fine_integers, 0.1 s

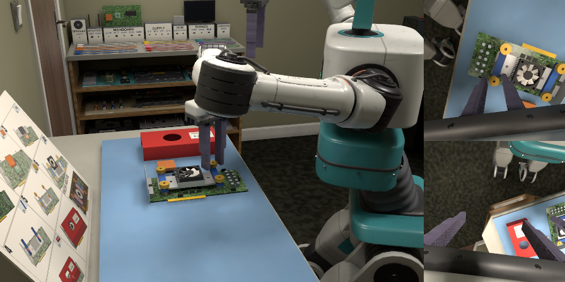R 339 -155 1126, 0 0 -100, 0 100 0, 128. L 382 146 906, 0 0 -100, 58 81 0, 32. Base. Camera 137 1061 1393, 24 -88 -41, -97 -26 0
33889,-15536,112576,1,-31413,-5,12800,38226,14643,90615,9556,29923,-41,3226,0,0,0

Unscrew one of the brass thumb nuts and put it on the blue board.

33887,-15532,112578,0,-31412,-3,12800,38256,14623,90639,12269,28913,-35,1226,-13,1,3
